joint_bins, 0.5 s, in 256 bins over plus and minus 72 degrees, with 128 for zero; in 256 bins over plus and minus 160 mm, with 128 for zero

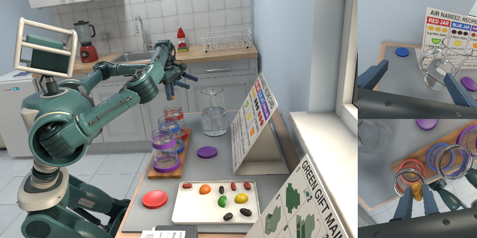R joints 110 -3 -85 61 106 -104 103, 472 63 232, 0 -1 -100, -59 -81 1, 20. L joints 109 65 -108 96 -62 20 -22, 619 253 216, 74 -56 -36, -60 -80 0, 110. Torso joints 263. Base. Camera 265 -1125 637, 17 90 -39, 96 -24 -12

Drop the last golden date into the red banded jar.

113 125 117 134 120 145 112 40 128 128 128 128 128 128 128 254 128 128 128 128
